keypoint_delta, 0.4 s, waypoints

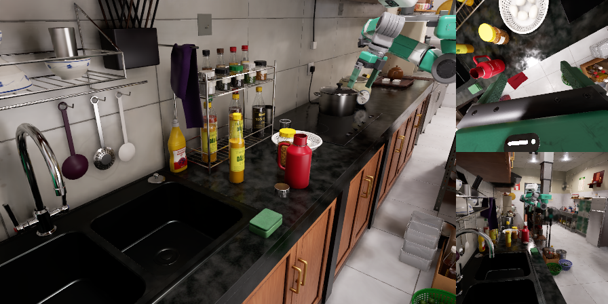R 511 240 1197, -25 96 16, 82 12 56, 110. Base. Camera 1416, 0 40 92, 100 1 0

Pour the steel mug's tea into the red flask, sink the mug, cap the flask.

R495505508499499502499499502
